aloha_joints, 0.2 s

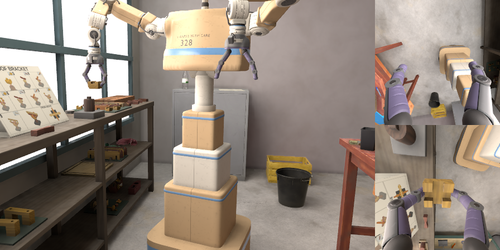R joints -31 125 5 116 -50 14 30, 300 -471 1012, 0 0 -100, -22 98 0, 47, tips 0 -31 145, 0 32 146. L joints 110 34 -105 97 -84 15 -118, 410 273 1066, 0 0 -100, 0 -100 0, 126, tips 0 75 146, 0 -74 147. Torso joints 592. Base. Camera 1571 575 1078, -91 -39 -17, -39 92 1
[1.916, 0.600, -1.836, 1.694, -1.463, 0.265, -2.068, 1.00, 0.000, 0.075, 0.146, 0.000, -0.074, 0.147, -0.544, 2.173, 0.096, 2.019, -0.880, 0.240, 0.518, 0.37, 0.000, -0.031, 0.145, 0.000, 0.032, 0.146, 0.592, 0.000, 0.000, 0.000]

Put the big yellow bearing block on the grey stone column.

[1.915, 0.598, -1.837, 1.690, -1.463, 0.265, -2.070, 1.00, 0.000, 0.075, 0.146, 0.000, -0.074, 0.147, -0.547, 2.175, 0.098, 2.015, -0.879, 0.242, 0.517, 0.26, 0.000, 0.002, 0.132, 0.000, -0.016, 0.122, 0.592, -0.027, -0.039, -0.016]
